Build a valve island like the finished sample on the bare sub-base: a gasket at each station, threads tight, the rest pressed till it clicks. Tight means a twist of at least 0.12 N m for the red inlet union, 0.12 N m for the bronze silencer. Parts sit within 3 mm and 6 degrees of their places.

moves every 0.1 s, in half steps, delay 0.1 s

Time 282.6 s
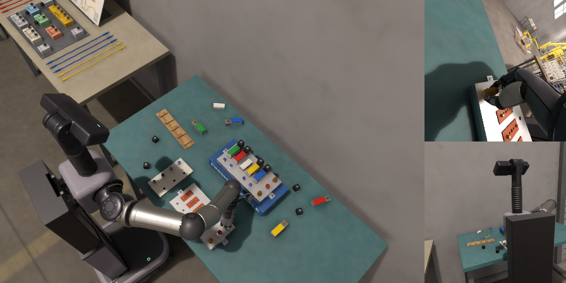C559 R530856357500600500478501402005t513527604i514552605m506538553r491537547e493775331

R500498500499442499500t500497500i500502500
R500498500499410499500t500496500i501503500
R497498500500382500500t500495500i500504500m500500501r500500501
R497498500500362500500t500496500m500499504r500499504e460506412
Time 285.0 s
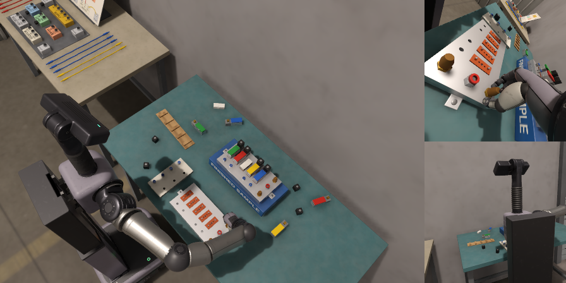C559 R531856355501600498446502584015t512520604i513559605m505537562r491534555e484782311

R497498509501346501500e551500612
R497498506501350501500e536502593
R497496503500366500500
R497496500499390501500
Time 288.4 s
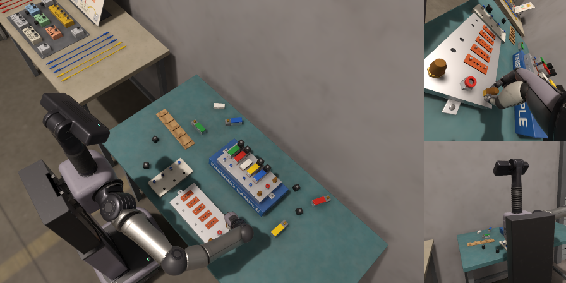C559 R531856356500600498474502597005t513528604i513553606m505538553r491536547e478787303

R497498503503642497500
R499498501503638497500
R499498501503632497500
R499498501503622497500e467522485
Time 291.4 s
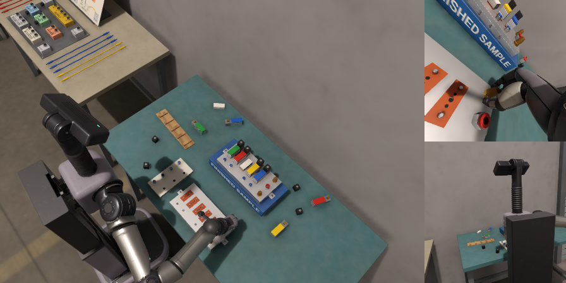C559 R531857357500600501585499553011t513523605i513556605m505536561r491534555e459802291

Rt500505500i500495500
Rt500501500i500498500
Rt501513496i502487496m500500499r500500499
Rt503526489i505476489m500500497r500500497
R499500501497504500500t504530486i506472486
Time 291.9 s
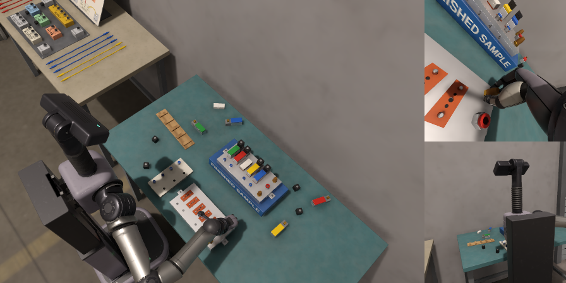C559 R531857357500600501585499553005t513527605i513552605m505537561r491534554e459802291

R499500501499520499500t502522491i504480491m500500497
R500500503500538500500t501515495i502486495m500500497r500500498
R500500503500554500500r500500498
R500500503500564500500m500500497r500500498
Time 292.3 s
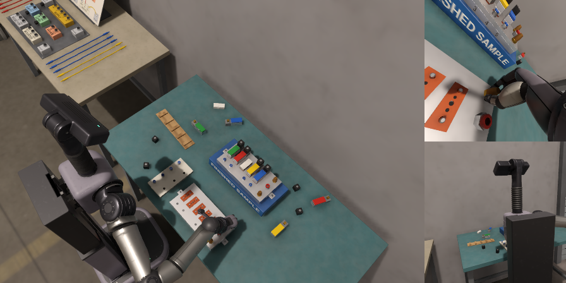C559 R531857357500600500591500541005t512527605i513552605m505537557r491534552e460802291

R500500503500574500500t503517494i503484494r500500498
R500500500500582500500t504521492i504481492m500500498r500500498
R500500500500588500500t505524490i504478490m500500498r500501498
R500500500500592500500t506527488i503475488r500501498
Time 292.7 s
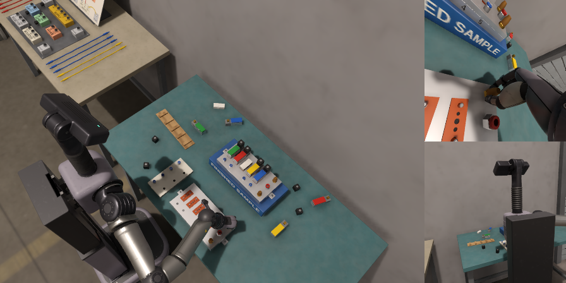C559 R531857357500600500600500502004t510528604i518551605m506537555r491534549e466798294

R500500503500594500500t507529485i501473485m500501498
R500500500499594499500t510527487i502474487r500501498
R499500499499594499500t512529486i503473486
R497498497499590499500t515532483i505471484r500501499
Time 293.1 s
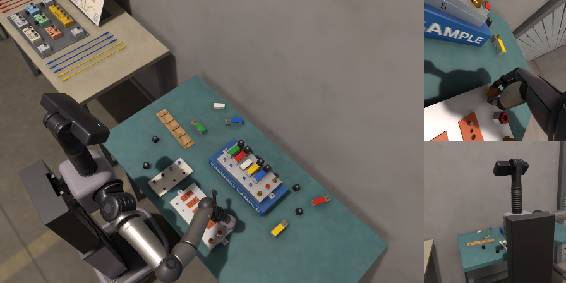C559 R531857357500600501592500461003t505528603i515550605m506538553r491535547e475790300

R497498497499568499500i504472484
R494498497500542500500t517532483
R494498497t518532483
hold
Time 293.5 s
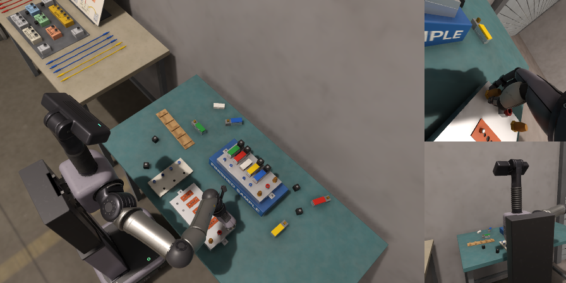C559 R531857357501600500574499433003t504529603i515550605m506538553r491536547e483782310

Rt519532482i504472484
hold
Rt520532482
hold
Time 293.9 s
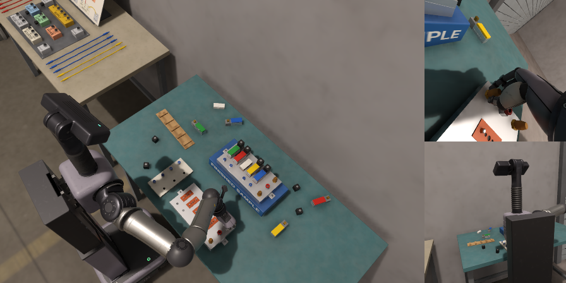C559 R531857357501600500573499431003t505529603i515550605m506538553r491536547e484781311

Rt521533481
hold
R497498500500500500500
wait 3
R497498500500500500500
hold
hold
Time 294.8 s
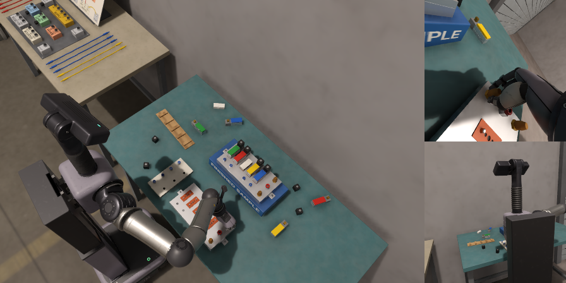C559 R531857357502600500573499432003t505529603i515550605m506538553r491536547e484781311

hold
Rt520532483i504473485
Rt512516495i501486494
Rt500499500i500501500
Rt500498500i500502500
Rt500497500i499503500
Rt501497500i500504500
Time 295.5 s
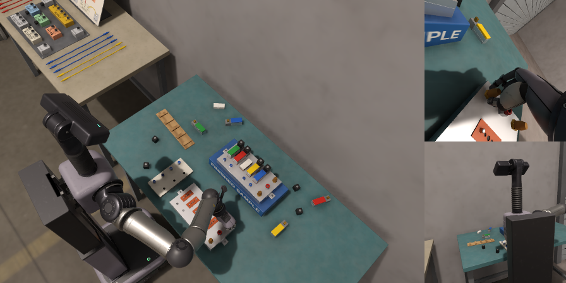C559 R531857357502600500573499432007t504526603i515552605m506538553r491536547e484781311

Rt503492500i499507500m500499503r500499502
Rt506493501i498508501m500500505r500499504
Rt506496501m500500505r500499504
Rt505499501i498501500m500500505r500499505
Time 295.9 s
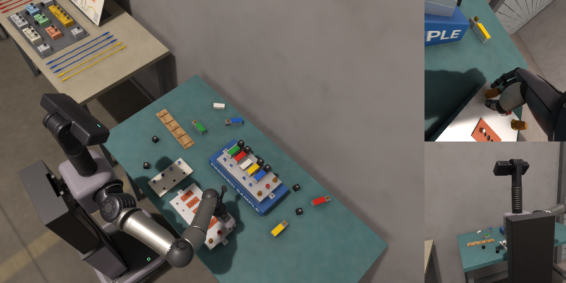C559 R531857357502600500573499432017t509519604i514560606m506537557r492535550e484781311

Ri499498500m500500504r500499504
Rm500499504r500499504
Rt501500500
Rm500500502
Rm499500502r500500501
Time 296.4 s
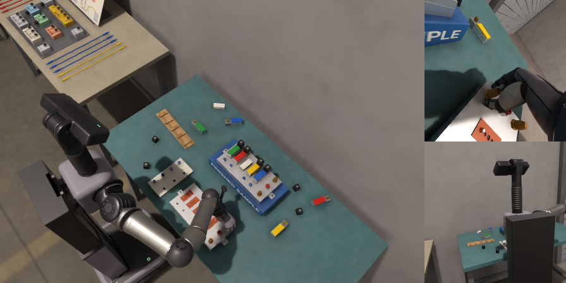C559 R531857357502600500573499432016t512519604i513559606m505536561r492534555e484781311

hold
R500490500500502503500m499501503
R497474497
R494448506500498503500m500501502
R489420517500490500500m501500500
R480416544500472500500
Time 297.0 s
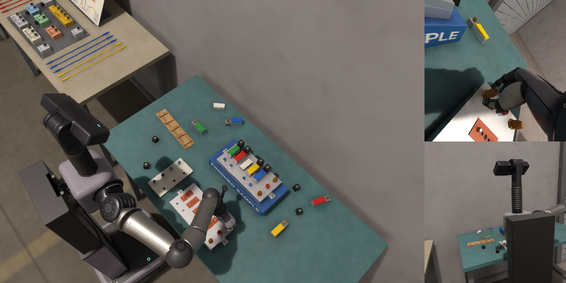C559 R531853357500600500573500432016t512520604i513559606m505537564r492534555e483781309

R469434573500452500500m500500499
R458460596499436501500
R453482607499426501500
R449494612500422500500
